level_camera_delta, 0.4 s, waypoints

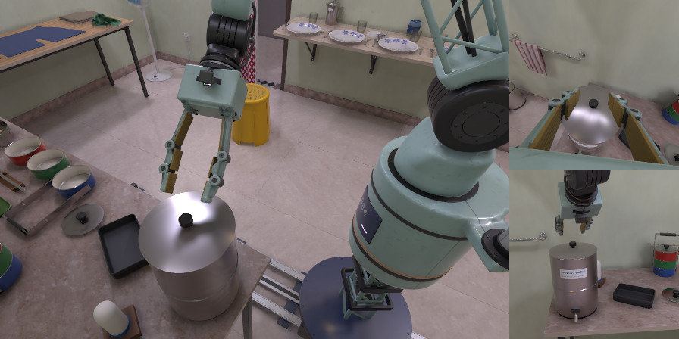R -132 411 379, -23 61 -76, -96 0 30, 75. Camera 799, 0 69 72, 100 0 0

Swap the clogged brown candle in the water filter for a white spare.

R487558472500501500474
